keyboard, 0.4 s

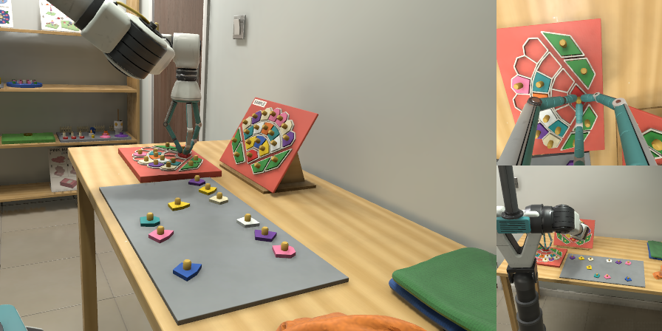R -167 304 1235, 0 100 0, 99 0 -16, 8, tips 0 -11 199, 9 5 199, -8 5 199. Base. Camera 1125, 2 26 96, 100 -6 0

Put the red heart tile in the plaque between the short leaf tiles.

> f2 x8
